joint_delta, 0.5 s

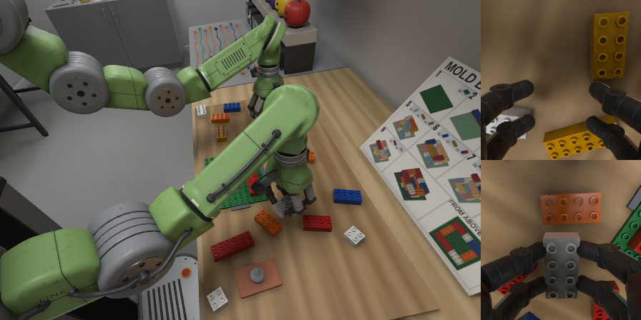R joints -16 -8 62 58 121 145 28, 499 -79 873, 1 -1 -100, -34 94 -1, 25, tips 19 -19 145, 18 21 145, -18 20 145, -18 -20 145. L joints 6 26 27 56 126 140 -51, 603 255 861, -2 -1 -100, 99 17 -2, 49, tips 19 33 147, 18 -33 147, -18 -33 147, -18 33 146. Torso joints 694. Base. Camera 329 -362 1356, 17 67 -72, 94 -34 -9

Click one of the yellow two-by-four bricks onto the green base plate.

R340423517578456563876486t500532483i500455473m500456473r500543473 L554636389415586373583501t500500499i500499500m500499500r500500500 T502 B500500500
